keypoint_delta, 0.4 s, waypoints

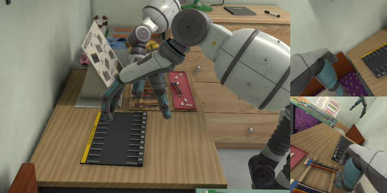R -6 648 1384, -1 100 -6, -10 -6 -99, 12, tips 24 35 133, 26 81 136, 9 54 93. L -7 426 816, 0 100 0, 100 0 0, 119, tips 21 14 152, 30 -130 154, 6 -130 154. Base. Camera 697, 1 42 91, 100 -3 0

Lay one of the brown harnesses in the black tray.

R496502571501499504500499495t500499500i500500500m500500500 L500500500501500501501500501 B500500500
